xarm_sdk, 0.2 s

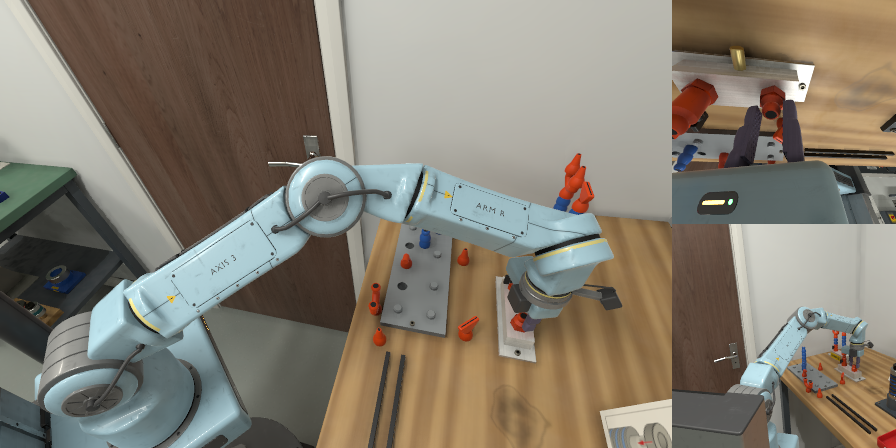R 656 -306 69, -1 -1 -100, -54 -84 1, 26. Camera 263 -406 633, 35 64 -69, 81 -57 -12
arm.set_servo_cartesian([655.7, -306.2, 69.3, 179.4, 0.2, -32.9])
arm.set_gripper_position(308)

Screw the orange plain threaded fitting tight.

arm.set_servo_cartesian([661.7, -307.4, 69.3, 179.4, 0.7, -6.9])
